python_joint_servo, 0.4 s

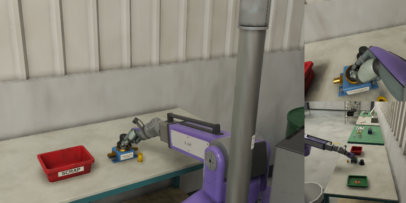R joints 23 78 70 40 -30 11, 734 -173 72, 50 52 -70, 72 -69 0, 0, tips 16 41 121, 16 63 122, 6 34 78, -8 28 67, -17 30 58. Torso joints 664. Camera -368 817 759, 65 -70 -31, -73 -68 1
arm.servo_j([0.398, 1.363, 0.070, 0.698, -0.524, 0.187])
arm.gripper.move(0.000)
arm.move_thumb(0.016, 0.041, 0.121)
arm.move_index(0.016, 0.063, 0.122)
arm.move_middle(0.006, 0.034, 0.078)
arm.move_ring(-0.008, 0.028, 0.067)
arm.move_little(-0.017, 0.030, 0.058)
torso.move(0.664)

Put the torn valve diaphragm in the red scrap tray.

arm.servo_j([0.378, 1.425, 0.069, 0.666, -0.594, 0.210])
arm.move_thumb(0.017, 0.053, 0.116)
arm.move_index(0.017, 0.052, 0.120)
arm.move_middle(0.007, 0.032, 0.072)
arm.move_ring(-0.008, 0.028, 0.063)
arm.move_little(-0.016, 0.031, 0.057)
